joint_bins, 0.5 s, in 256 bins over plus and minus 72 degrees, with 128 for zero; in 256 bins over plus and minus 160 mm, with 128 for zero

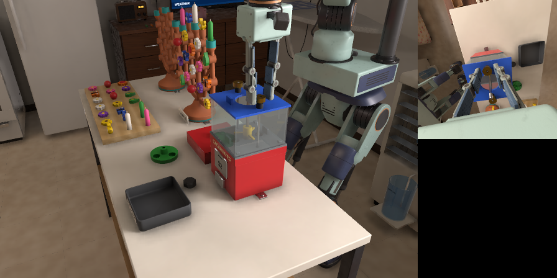R joints -30 33 -10 75 6 72 114, 551 229 275, 1 1 -100, 100 -7 1, 35. Torso joints 309. Base. Camera 1033 771 578, -46 -73 -51, -84 55 -3

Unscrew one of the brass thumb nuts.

122 129 119 128 133 128 172 24 128 128 128 128
